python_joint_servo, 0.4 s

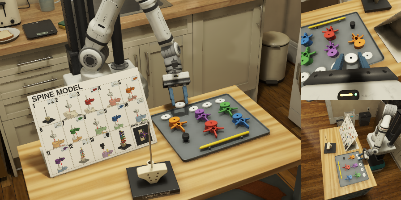R joints -57 20 138 -88 41 -30, 402 254 905, 68 -15 -72, -22 -97 -1, 44. Torso joints 464. Base. Camera 1769 -372 1893, -79 29 -54, 38 92 -6
arm.servo_j([-0.987, 0.357, 2.414, -1.530, 0.710, -0.532])
arm.gripper.move(0.044)
torso.move(0.464)
base.move(0.000, 0.000, 0.000)

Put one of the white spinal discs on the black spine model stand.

arm.servo_j([-0.868, 0.114, 2.362, -1.309, 0.680, -0.925])
arm.gripper.move(0.032)
